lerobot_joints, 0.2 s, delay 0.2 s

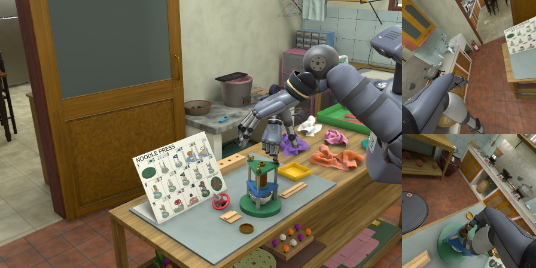R joints 92 61 -104 108 116 -52 -54, 459 -192 226, 0 -1 -100, 3 100 -1, 10, tips 15 29 124, 15 64 125, 7 43 67, -10 40 59, -21 40 53. L joints 9 104 31 96 103 -91 13, 416 474 580, 0 0 -100, -100 0 0, 96, tips 15 12 123, 21 -106 124, 4 -106 125, -13 -107 122, -28 -104 102. Torso joints 787. Base. Camera 318 1412 978, 25 -89 -37, -97 -26 -3
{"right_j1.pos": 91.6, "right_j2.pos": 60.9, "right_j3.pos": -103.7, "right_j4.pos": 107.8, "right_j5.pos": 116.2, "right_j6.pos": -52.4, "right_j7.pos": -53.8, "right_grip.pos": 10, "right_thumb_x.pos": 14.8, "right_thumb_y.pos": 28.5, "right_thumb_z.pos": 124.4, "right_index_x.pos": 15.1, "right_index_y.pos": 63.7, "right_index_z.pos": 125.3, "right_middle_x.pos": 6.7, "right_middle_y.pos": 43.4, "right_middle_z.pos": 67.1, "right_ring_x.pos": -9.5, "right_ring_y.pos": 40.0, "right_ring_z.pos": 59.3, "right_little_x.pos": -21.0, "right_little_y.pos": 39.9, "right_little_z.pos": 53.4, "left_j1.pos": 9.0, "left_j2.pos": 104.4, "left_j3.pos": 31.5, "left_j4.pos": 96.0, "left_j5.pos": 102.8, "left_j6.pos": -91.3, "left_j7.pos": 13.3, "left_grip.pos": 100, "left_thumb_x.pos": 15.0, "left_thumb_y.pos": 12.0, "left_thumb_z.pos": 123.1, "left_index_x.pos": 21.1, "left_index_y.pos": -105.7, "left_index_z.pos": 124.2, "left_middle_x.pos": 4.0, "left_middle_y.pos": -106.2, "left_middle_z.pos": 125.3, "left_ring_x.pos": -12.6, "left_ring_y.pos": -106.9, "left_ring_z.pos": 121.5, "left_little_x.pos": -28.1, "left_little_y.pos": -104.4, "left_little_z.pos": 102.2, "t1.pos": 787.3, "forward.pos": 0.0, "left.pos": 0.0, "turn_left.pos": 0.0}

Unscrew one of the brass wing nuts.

{"right_j1.pos": 88.8, "right_j2.pos": 48.5, "right_j3.pos": -99.3, "right_j4.pos": 92.9, "right_j5.pos": 126.0, "right_j6.pos": -80.1, "right_j7.pos": -93.4, "right_grip.pos": 0, "right_thumb_x.pos": 16.4, "right_thumb_y.pos": 36.5, "right_thumb_z.pos": 122.4, "right_index_x.pos": 16.1, "right_index_y.pos": 57.8, "right_index_z.pos": 123.2, "right_middle_x.pos": 6.8, "right_middle_y.pos": 44.4, "right_middle_z.pos": 63.2, "right_ring_x.pos": -10.5, "right_ring_y.pos": 41.3, "right_ring_z.pos": 57.0, "right_little_x.pos": -21.0, "right_little_y.pos": 40.9, "right_little_z.pos": 51.4, "left_j1.pos": 9.5, "left_j2.pos": 104.3, "left_j3.pos": 31.6, "left_j4.pos": 96.1, "left_j5.pos": 102.9, "left_j6.pos": -91.8, "left_j7.pos": 13.4, "left_grip.pos": 100, "left_thumb_x.pos": 15.0, "left_thumb_y.pos": 12.0, "left_thumb_z.pos": 123.1, "left_index_x.pos": 21.1, "left_index_y.pos": -105.6, "left_index_z.pos": 124.2, "left_middle_x.pos": 4.0, "left_middle_y.pos": -106.2, "left_middle_z.pos": 125.3, "left_ring_x.pos": -12.6, "left_ring_y.pos": -106.9, "left_ring_z.pos": 121.5, "left_little_x.pos": -28.1, "left_little_y.pos": -104.4, "left_little_z.pos": 102.2, "t1.pos": 785.7, "forward.pos": -0.2, "left.pos": 0.0, "turn_left.pos": 0.0}
